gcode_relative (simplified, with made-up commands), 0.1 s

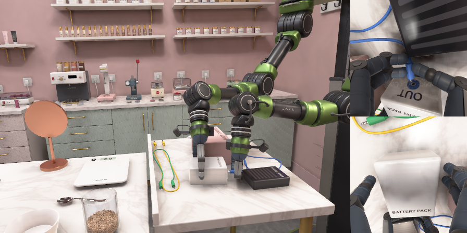R 729 -59 50, 0 0 -100, -46 -89 0, 112, tips 0 -65 146, 12 64 146, -12 64 147. L 617 -7 16, -15 -27 -95, 62 72 -31, 4, tips 0 13 127, 12 -9 130, -12 -8 130. Base. Camera 1126 575 401, -43 -87 -24, -89 45 -3

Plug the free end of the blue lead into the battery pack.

T1 G91 G1 X0.1 Y0.0 Z-0.6 A0.0 B0.0 C0.0 S112.4
T2 G91 G1 X0.0 Y0.0 Z0.0 A0.0 B0.0 C0.0 S0.0
